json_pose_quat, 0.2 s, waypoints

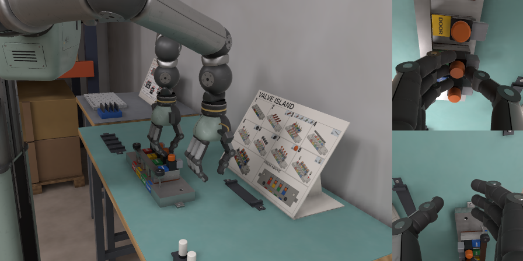R 522 -295 156, 0 0 -100, -94 -34 0, 39, tips 0 -29 145, 23 27 147, 0 27 147, -23 27 147. L 413 -42 112, 0 0 -100, 93 36 0, 19, tips 0 18 144, 23 -11 145, 0 -19 147, -23 -12 145. Base. Camera 399 -1098 534, 10 94 -32, 100 -9 4
{"right": {"position": [0.522, -0.295, 0.156], "rotation": [0.001, -0.818, 0.575, -0.001], "gripper": 0.039, "thumb": [0.000, -0.029, 0.145], "index": [0.023, 0.027, 0.147], "middle": [0.000, 0.027, 0.147], "ring": [-0.023, 0.027, 0.147]}, "left": {"position": [0.413, -0.042, 0.112], "rotation": [0.002, -0.566, -0.824, 0.000], "gripper": 0.019, "thumb": [0.000, 0.018, 0.144], "index": [0.023, -0.011, 0.145], "middle": [0.000, -0.019, 0.147], "ring": [-0.023, -0.012, 0.145]}, "base": [0.000, 0.000, 0.000]}

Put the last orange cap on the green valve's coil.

{"right": {"position": [0.522, -0.295, 0.157], "rotation": [0.001, -0.814, 0.581, 0.001]}, "left": {"position": [0.413, -0.042, 0.116], "gripper": 0.024, "thumb": [0.000, 0.021, 0.144], "index": [0.023, -0.015, 0.145], "middle": [0.000, -0.022, 0.147], "ring": [-0.023, -0.016, 0.145]}}
